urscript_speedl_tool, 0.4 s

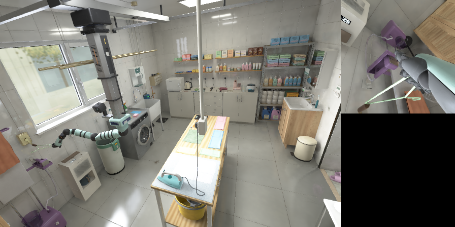R -1495 921 1535, -98 13 14, 3 84 -54, 0, tips 59 98 79, 23 56 72, 5 53 76, -12 52 75, -29 49 70. Base. Camera 2083, -5 41 91, 99 11 0

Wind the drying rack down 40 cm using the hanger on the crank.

speedl(in_tool([-0.008, 0.025, -0.002, 0.03, 0.00, 0.09]), a=5)
rq_move(255)
set_thumb([0.000, 0.000, 0.000])
set_index([0.000, 0.000, 0.000])
set_middle([0.000, 0.000, 0.000])
set_ring([0.000, 0.000, 0.000])
set_little([0.000, 0.000, 0.000])
set_base([0.000, 0.000, 0.000])
